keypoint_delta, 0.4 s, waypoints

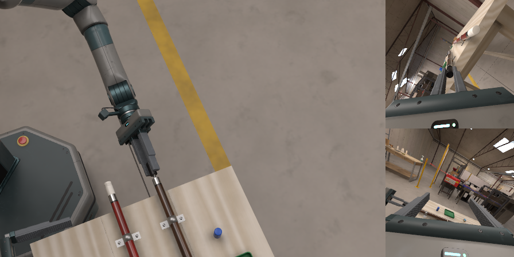R -227 1130 228, 94 7 34, 34 -33 -88, 128. L -82 1427 516, 38 0 -92, -57 79 -23, 20. Camera 1444, 2 91 41, 100 -2 0

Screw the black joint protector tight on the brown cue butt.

R500500500500500500500500500 L499500500536501515468499487
